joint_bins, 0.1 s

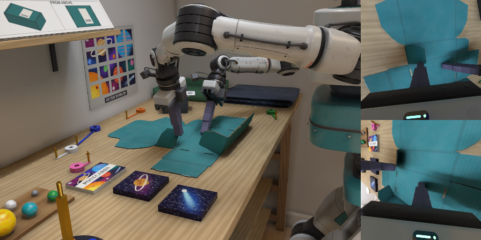R joints 60 38 -66 95 -90 68 -133, 483 -49 816, 2 58 -81, 1 -81 -58, 0. L joints 103 26 -115 82 -63 60 -135, 525 69 850, 0 -29 -96, -2 -96 29, 0. Torso joints 298. Base. Camera 65 983 1216, 42 -85 -31, -90 -43 -4

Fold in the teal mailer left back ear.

128 128 128 128 128 128 128 1 128 132 128 132 127 126 128 1 128 128 128 128
